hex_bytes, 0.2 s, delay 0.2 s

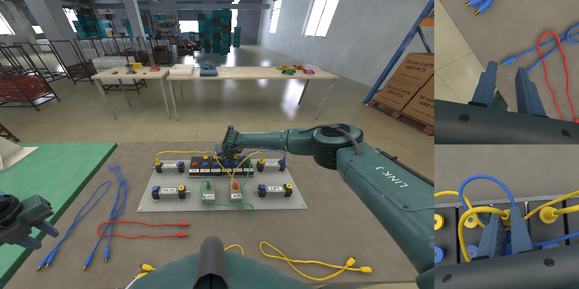R 45 500 545, -6 84 55, 99 -3 15, 11. L -457 434 143, 0 100 0, 62 0 79, 24. Base. Head -2 39. Camera 587, 0 63 78, 100 0 0

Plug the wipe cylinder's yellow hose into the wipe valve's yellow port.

8027FF809800800800FFE800800800800800800C7E800800800800800
